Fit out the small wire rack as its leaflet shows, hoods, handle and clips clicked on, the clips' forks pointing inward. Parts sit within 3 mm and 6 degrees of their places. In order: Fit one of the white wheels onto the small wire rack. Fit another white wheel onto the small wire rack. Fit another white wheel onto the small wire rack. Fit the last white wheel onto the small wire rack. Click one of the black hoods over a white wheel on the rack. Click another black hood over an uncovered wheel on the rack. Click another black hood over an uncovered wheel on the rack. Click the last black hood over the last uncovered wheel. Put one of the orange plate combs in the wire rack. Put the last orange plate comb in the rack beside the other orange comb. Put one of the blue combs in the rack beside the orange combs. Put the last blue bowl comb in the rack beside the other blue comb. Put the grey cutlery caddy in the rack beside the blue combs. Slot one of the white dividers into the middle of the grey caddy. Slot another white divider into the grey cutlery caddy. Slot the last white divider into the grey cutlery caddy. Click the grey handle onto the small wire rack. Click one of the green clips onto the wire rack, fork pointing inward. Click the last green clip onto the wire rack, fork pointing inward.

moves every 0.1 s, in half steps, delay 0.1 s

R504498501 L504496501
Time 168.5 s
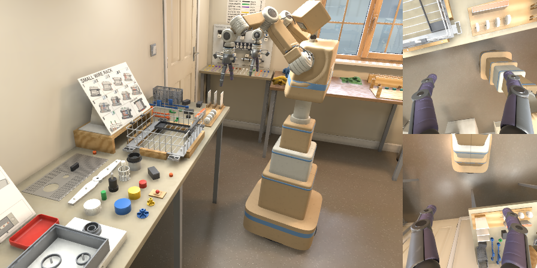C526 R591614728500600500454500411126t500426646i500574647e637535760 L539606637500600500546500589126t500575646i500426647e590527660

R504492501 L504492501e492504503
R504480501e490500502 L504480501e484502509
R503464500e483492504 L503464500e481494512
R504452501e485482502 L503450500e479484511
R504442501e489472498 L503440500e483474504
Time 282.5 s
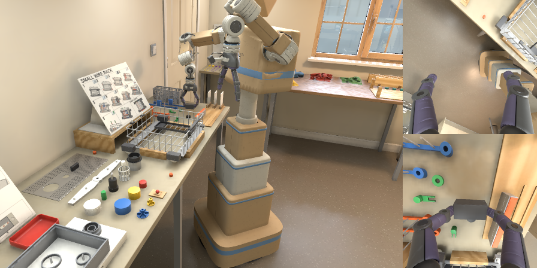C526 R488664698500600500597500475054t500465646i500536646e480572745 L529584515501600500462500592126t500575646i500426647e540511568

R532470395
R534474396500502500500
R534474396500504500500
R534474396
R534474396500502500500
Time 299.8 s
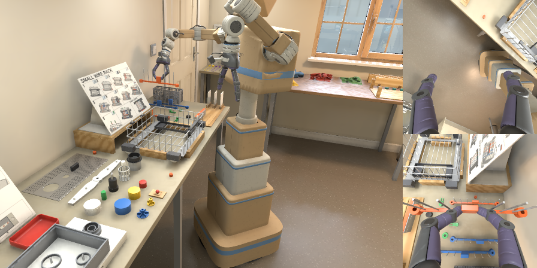C526 R438620705481579442405499530025t500479645i500520646e500561770 L529584515501600500462500592126t500575646i500426647e540511567

R513464498
R507482498
hold
hold
hold
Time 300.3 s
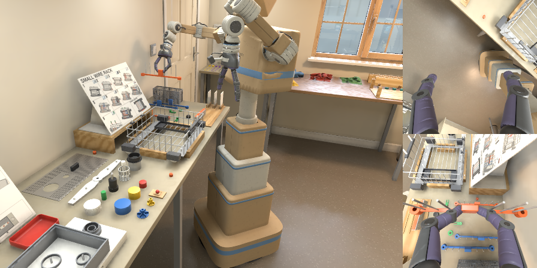C526 R441612705482579441404500530025t500479645i500520646e502559771 L529584515501600500462500592126t500575646i500426647e540511567

B500502500
B502507500
B504515500
B505523500
B507530500
B509538500
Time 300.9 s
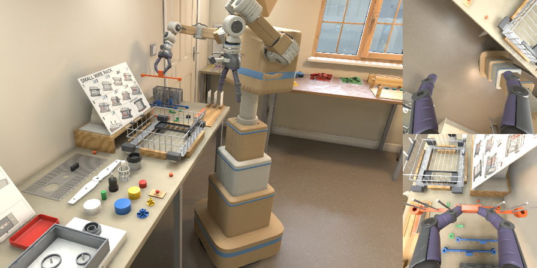C526 R442612699482579441404500530025t500479645i500520646e502559766 L530584510501600500462500592126t500575646i500426647e541511561

B511545500
B512552500
B513556500
B514562500
B515565501
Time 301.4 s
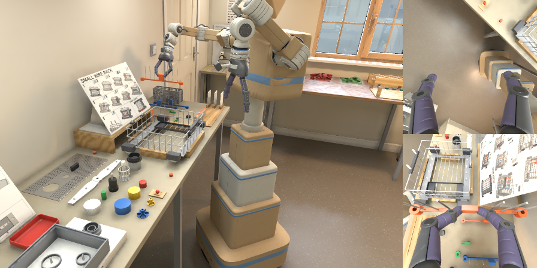C526 R446612675482579441404500529025t500479645i500520646e507559741 L534584485501600500462500592126t500575646i500426647e545511537

B516568501
B517572500
B517573500
B516572500
B517574500
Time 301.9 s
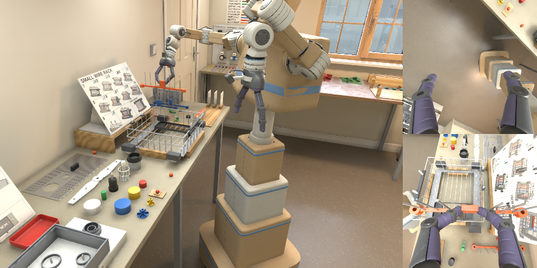C526 R452612638482579441404500529025t500479645i500520646e513559705 L541584449501600500462500592126t500575646i500426647e551511501

B516569500
B516567501
B515565501
B514560500
B513555500
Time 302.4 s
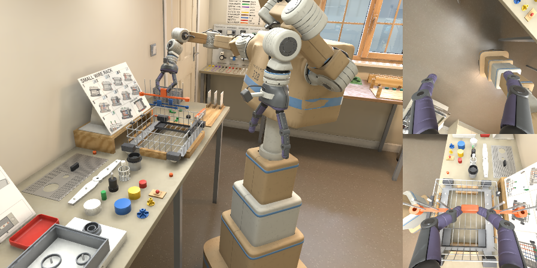C526 R458612602482579441404500529025t500479645i500520646e519559669 L547584413501600500462500592126t500575646i500426647e558511465

B512550500
B510544500
B508535500
B506528500
B505521500
